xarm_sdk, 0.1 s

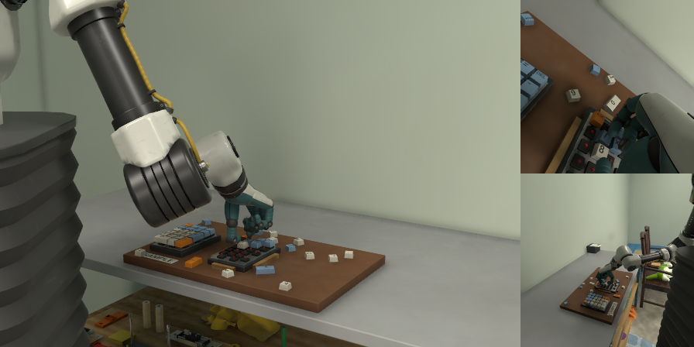R 337 -397 50, 0 0 -100, 86 -51 0, 15, tips 17 26 107, 18 69 108, 6 43 74, -10 40 66, -22 39 59. Base. Camera -940 -506 485, 97 6 -22, 6 -100 -1
arm.set_servo_cartesian([337.1, -396.7, 50.1, 179.9, -0.1, 59.2])
arm.set_gripper_position(130)
arm.move_thumb(17.5, 26.3, 106.5)
arm.move_index(17.5, 68.5, 107.8)
arm.move_middle(6.3, 43.4, 73.8)
arm.move_ring(-9.5, 40.5, 66.0)
arm.move_little(-21.6, 39.2, 59.4)
base.move(0.0, 0.0, 0.0)

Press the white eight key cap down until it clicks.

arm.set_servo_cartesian([337.1, -396.7, 50.2, 179.9, -0.1, 59.2])
arm.move_thumb(17.4, 26.4, 106.5)
arm.move_index(17.7, 68.1, 107.8)
arm.move_middle(6.3, 43.5, 73.9)
arm.move_ring(-9.5, 40.5, 65.7)
arm.move_little(-21.3, 39.3, 58.9)
base.move(0.1, 0.1, 0.0)
